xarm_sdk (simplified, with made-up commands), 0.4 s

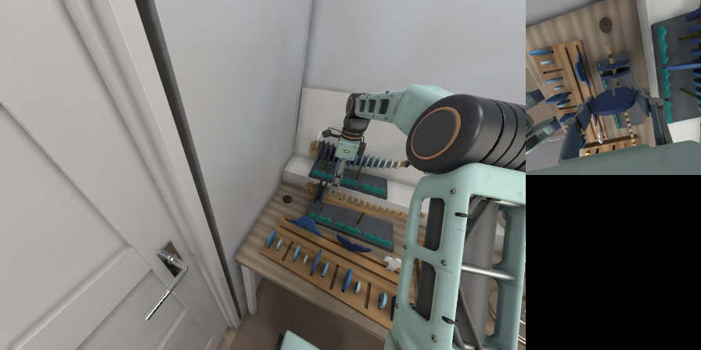R 596 153 232, -1 -1 -100, 100 -1 -1, 81. Base. Camera -3 173 699, 68 34 -64, 44 -90 0
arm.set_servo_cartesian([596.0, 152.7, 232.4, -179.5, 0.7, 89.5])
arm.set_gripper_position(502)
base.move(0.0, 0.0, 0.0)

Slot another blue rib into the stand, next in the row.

arm.set_servo_cartesian([610.0, 162.0, 232.3, -180.0, 0.4, 89.5])
arm.set_gripper_position(455)
base.move(-0.1, 0.0, 0.0)
